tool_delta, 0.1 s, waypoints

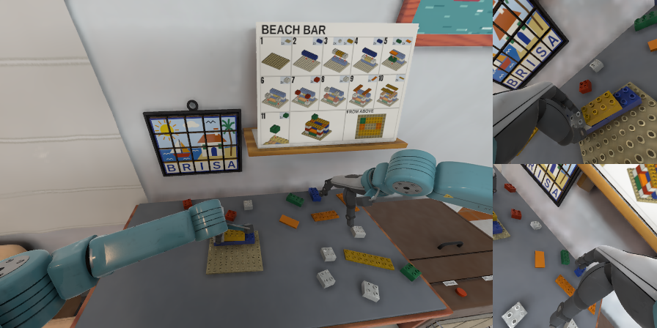R 261 396 367, 0 100 0, -28 0 96, 96, tips 15 -12 123, 21 106 124, 4 106 125. L -85 491 344, 0 100 0, 20 0 -98, 17, tips 10 -23 124, 16 -65 125, 7 -45 62. Base. Head -16 34. Camera 548, 0 56 83, 100 0 0

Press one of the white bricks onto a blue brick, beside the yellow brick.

R500500501500500500500 L506501496500500504504t501502500i501497500m500501501 B500500500 E500500
